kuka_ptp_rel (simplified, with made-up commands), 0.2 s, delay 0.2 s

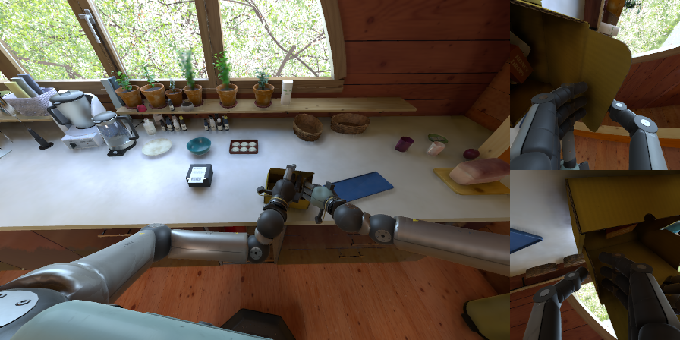R joints 73 55 -110 119 12 -46 5, 618 -139 121, 84 29 -46, -22 95 20, 17, tips 0 -20 145, 23 15 147, 0 15 146, -23 16 146. L joints 39 19 -87 107 65 -40 -155, 603 -57 202, 96 -27 -5, 9 15 98, 24, tips 0 22 145, 23 -20 146, 0 -20 146, -23 -20 147. Torso joints 713. Base. Head 9 45. Camera 135 12 666, 70 11 -71, 16 -99 0

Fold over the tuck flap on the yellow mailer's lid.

R: PTP_REL {A1 0.98, A2 5.22, A3 0.19, A4 5.19, A5 -2.09, A6 0.18, A7 -0.52}
R: GRIP(32.1)
R: SET_thumb({thumb_x 0.0, thumb_y -6.5, thumb_z 0.4})
R: SET_index({index_x 0.0, index_y 7.1, index_z -0.1})
R: SET_middle({middle_x 0.0, middle_y 6.7, middle_z 0.1})
R: SET_ring({ring_x 0.0, ring_y 6.2, ring_z 0.7})
L: GRIP(24.3)
